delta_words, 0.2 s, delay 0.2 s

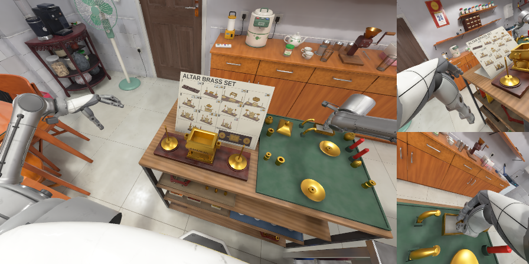R 646 587 517, 0 100 1, 74 -1 67, 4, tips 16 38 134, 25 58 135, 6 58 135, -11 45 63. L -374 473 473, 44 89 12, -55 38 -75, 104, tips 9 10 133, 25 -112 135, 6 -113 135, -11 -113 131. Base. Camera 651, 0 78 63, 100 0 0

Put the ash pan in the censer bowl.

R up 21 tipaway 0 close 4t500510497i499495499m500496499r500501498 L right 0
